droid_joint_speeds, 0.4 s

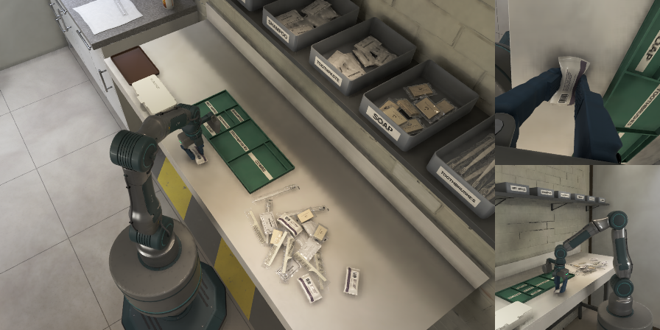R joints -37 1 124 -4 49 130, 359 228 17, 11 1 -99, 99 0 11, 25. Torso joints 18. Base. Camera -77 -768 1422, 33 48 -81, 83 -56 0

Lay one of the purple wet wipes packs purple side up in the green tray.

[0.03, 0.03, -0.04, 0.02, 0.02, -0.05, 0.44, 0.000, 0.000, 0.000, 0.000]
